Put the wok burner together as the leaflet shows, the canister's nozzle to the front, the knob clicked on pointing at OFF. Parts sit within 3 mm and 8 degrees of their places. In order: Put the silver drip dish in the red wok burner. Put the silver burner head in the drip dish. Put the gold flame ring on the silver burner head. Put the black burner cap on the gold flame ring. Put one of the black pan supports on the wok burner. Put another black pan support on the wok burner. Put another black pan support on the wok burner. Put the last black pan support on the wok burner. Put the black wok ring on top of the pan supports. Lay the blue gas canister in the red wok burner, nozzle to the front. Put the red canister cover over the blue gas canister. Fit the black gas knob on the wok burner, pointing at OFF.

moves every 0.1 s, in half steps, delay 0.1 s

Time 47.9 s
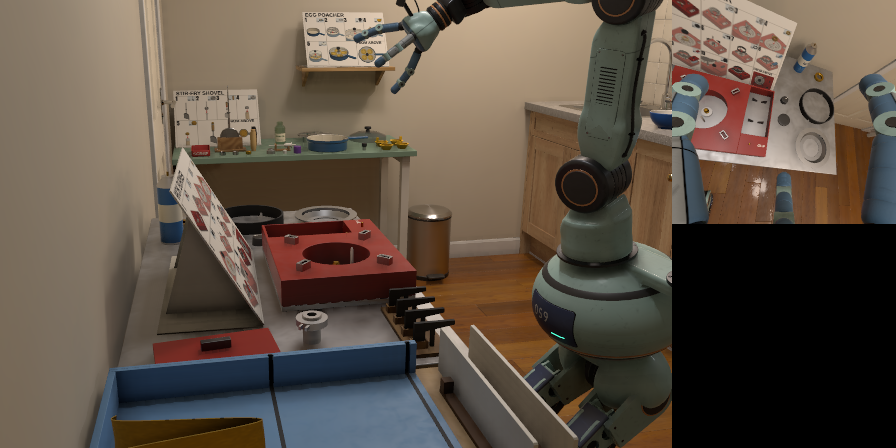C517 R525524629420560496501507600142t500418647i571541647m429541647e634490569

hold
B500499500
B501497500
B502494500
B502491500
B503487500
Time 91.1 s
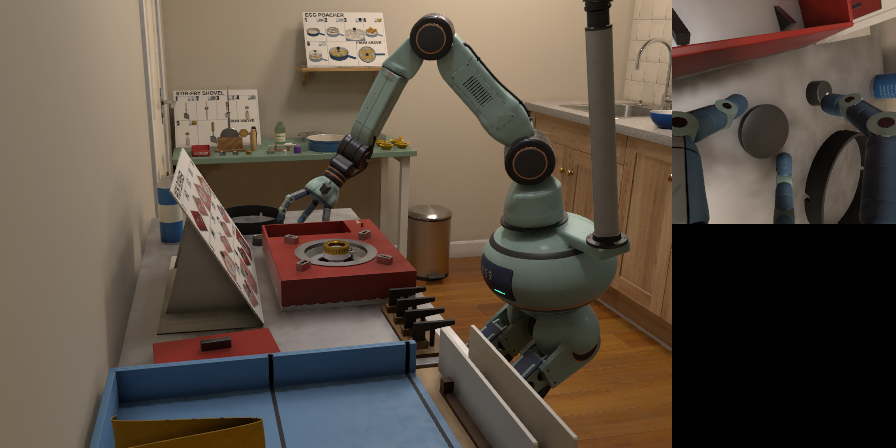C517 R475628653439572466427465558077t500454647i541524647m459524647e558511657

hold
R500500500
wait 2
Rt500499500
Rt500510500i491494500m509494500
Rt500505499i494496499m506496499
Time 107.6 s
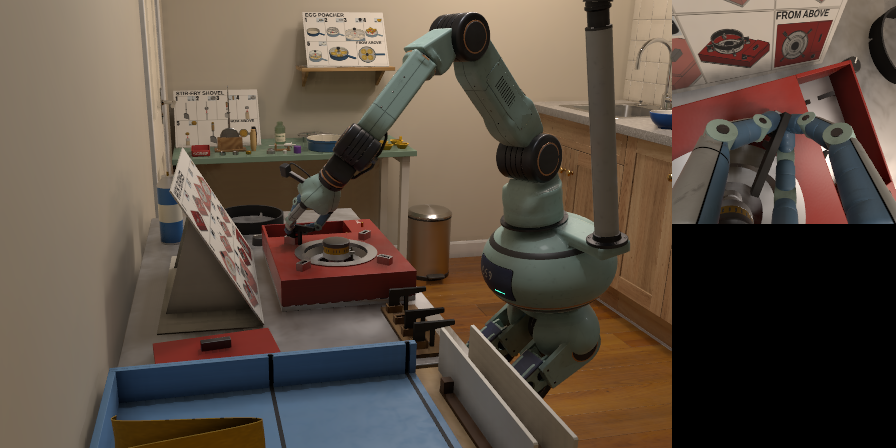C517 R478610597445577533553501585001t500488646i506504645m495505644e567511619

Rt499522487i483481484
Rt499516491i486488489m515490489
Rt500505498i496496497m505497497
Rt500499500i501501500m499501500
Rt500497500i503501500m497502500
R498502501t500495500i505503500m495502500
Rt500494499i507503500m493503501
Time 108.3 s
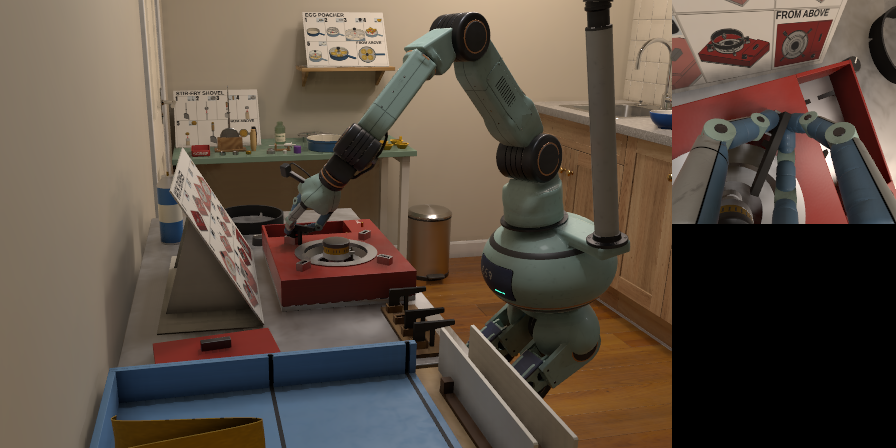C517 R478610597445577533553501585006t500485647i508506646m494506645e567511619

Rt500496500i507503501m492502502
Rt500499500
Rm496501501
hold
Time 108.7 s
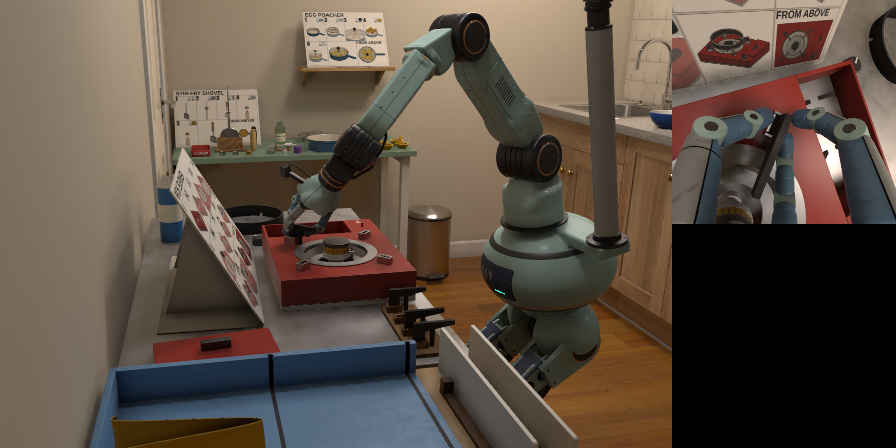C517 R478610597445577533553501585020t500480646i515509647m486509646e567511619

Ri501500500m497501501
Rm497501501
Rm496501501
R500496500t500499500i502501500m494502501
R500482500
R503464497m498501500
R518444484499492498500m501500500
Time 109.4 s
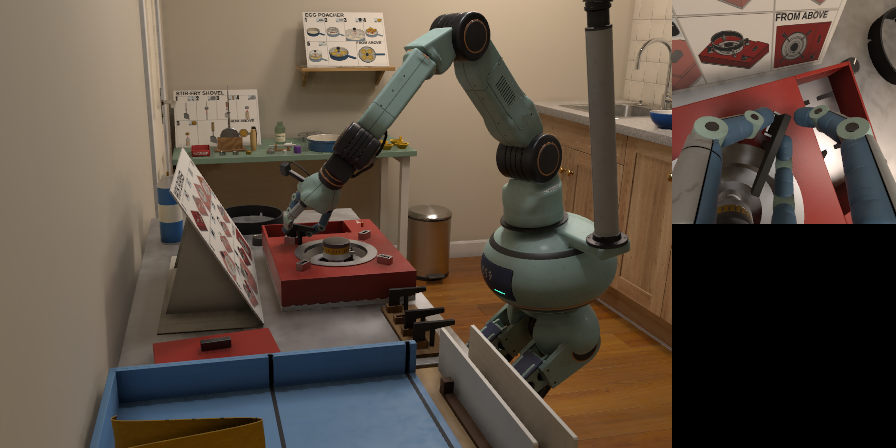C517 R478609597445577533553501585025t500480647i517510647m481511647e568510619

R535438465499484496500
R559456443498476494500
R578478424498470494500
R587494417499468496500
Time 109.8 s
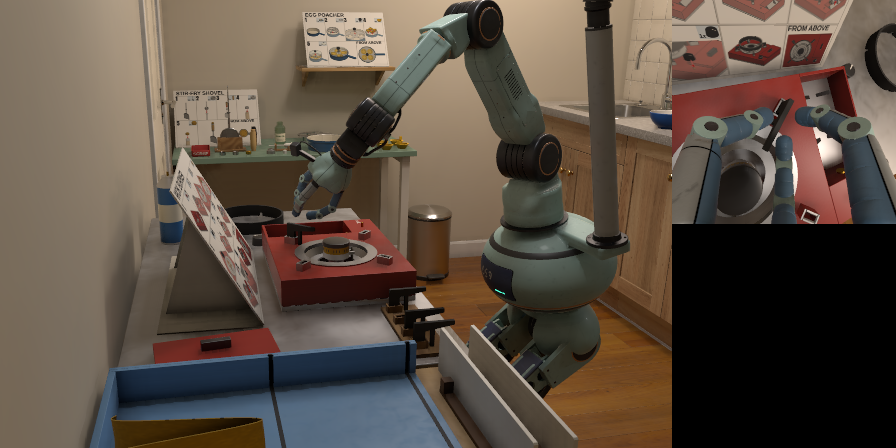C517 R486597589444578526543501590025t500480647i518510647m482511647e576503622

R588500415499468496500
R588502415499470496500
R587502417499470498500
R588502416500468500500
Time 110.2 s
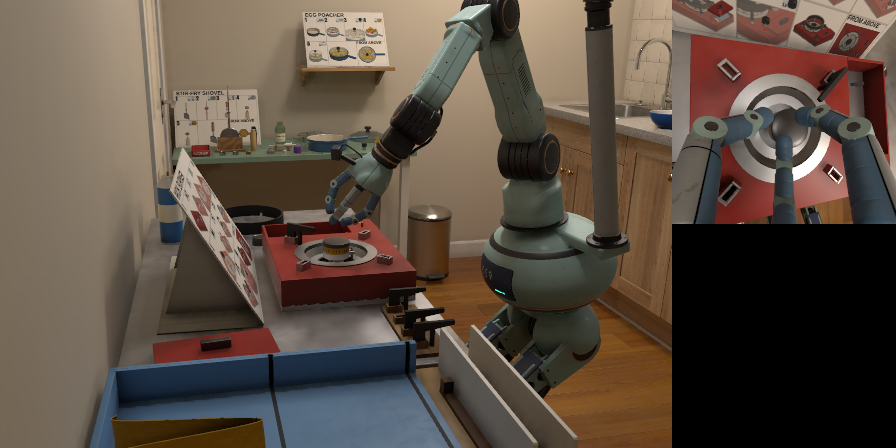C517 R505596571441580512521501598025t500480647i518510647m482511647e585499622

R587506417500468500500
R583520418499468503500
R578540424499466504500
R559564441499468504500
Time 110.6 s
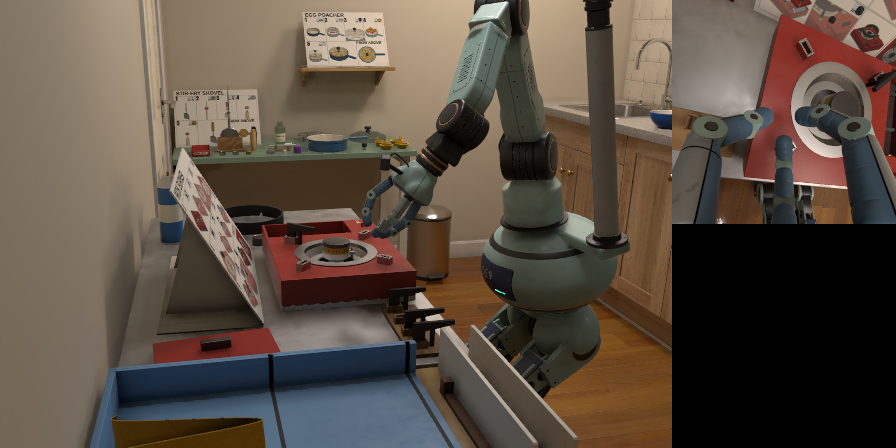C517 R524598553438579498497500600025t500480647i518510647m482511647e590498619

R536578463499474504500
R519568481501484502500
R506546492500494500500
R499522498
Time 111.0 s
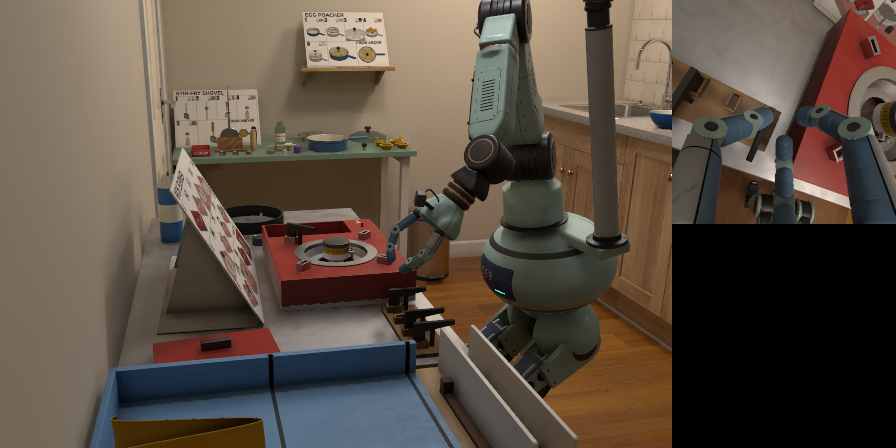C517 R533611543437577487479499598025t500480647i518510647m482511647e589503610

R498506501
hold
hold
R496510499
